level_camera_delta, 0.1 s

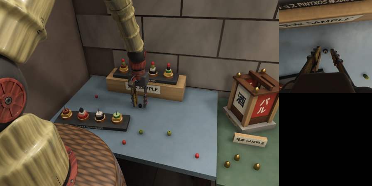R -31 654 832, 0 100 1, 94 0 -35, 38. Base. Camera 685, -3 58 81, 100 5 0

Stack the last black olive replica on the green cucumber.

R500509499501500500476 B500500500
